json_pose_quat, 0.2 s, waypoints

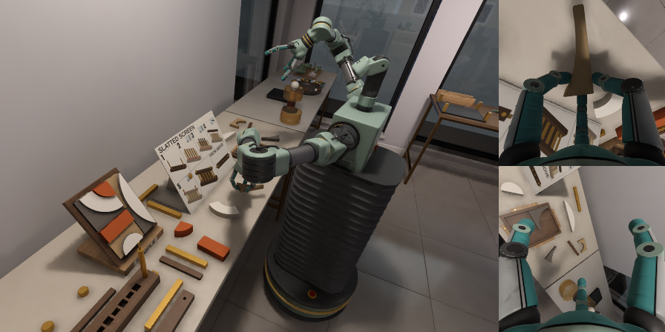R 457 -63 482, 60 23 -77, 69 -62 36, 142, tips 0 -82 147, 71 41 147, -71 41 147. L 340 344 71, 0 0 -100, -97 24 0, 34, tips 0 25 146, 22 -13 146, -20 -12 146. Base. Camera -120 1146 827, 40 -72 -57, -83 -54 11
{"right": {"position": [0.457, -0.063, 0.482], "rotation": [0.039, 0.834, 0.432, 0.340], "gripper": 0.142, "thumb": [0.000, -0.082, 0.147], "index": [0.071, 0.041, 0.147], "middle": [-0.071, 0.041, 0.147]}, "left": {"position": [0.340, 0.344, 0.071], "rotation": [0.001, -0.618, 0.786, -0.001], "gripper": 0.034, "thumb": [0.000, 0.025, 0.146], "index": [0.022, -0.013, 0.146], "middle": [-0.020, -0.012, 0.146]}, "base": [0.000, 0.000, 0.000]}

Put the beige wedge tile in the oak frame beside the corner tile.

{"right": {"position": [0.456, -0.063, 0.483]}, "left": {"position": [0.366, 0.300, 0.076], "rotation": [0.000, -0.584, 0.812, -0.001], "gripper": 0.019, "thumb": [0.000, 0.021, 0.145], "index": [0.016, -0.008, 0.144], "middle": [-0.016, -0.009, 0.144]}}
